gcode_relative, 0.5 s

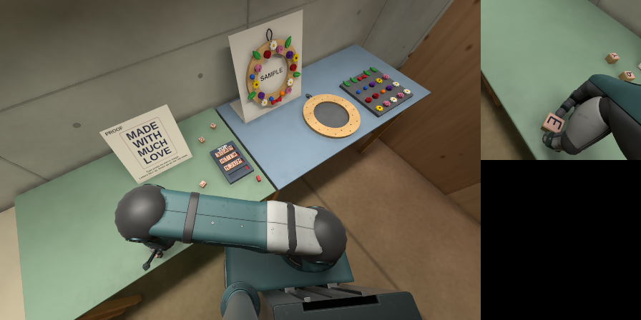R 104 509 27, -37 1 -93, 61 76 -23, 16, tips 16 24 124, 15 67 125, 6 43 74. Base. Camera 5 169 945, 48 -4 -87, -8 -100 0

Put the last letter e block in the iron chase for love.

G91 G1 X-1.6 Y1.0 Z-5.2 A0.0 B0.0 C0.0 S10.7
M100 (thumb) -0.4 3.9 -0.4
M100 (index) 0.2 -3.7 0.6
